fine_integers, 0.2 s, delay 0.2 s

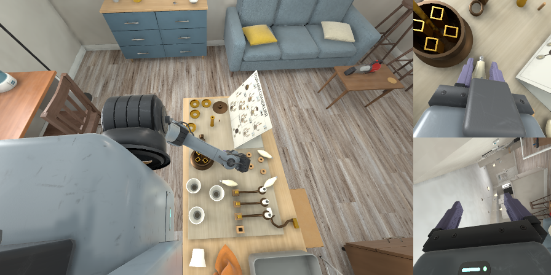R 580 -395 1515, 98 -5 18, 18 24 -95, 94. L 291 385 853, -34 55 -77, 85 53 0, 40. Base. Head 85 63. Camera 165 62 1757, 4 44 -89, 100 -9 0
57955,-39527,151504,-8805,12039,-11293,9400,29148,38542,85308,-12152,-21791,-4447,3981,0,0,0,14830,11081

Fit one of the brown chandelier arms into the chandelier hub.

57954,-39527,151508,-8800,12043,-11294,9400,31777,38073,92618,-9469,-24706,-3772,3981,-2,3,-3,14814,11082
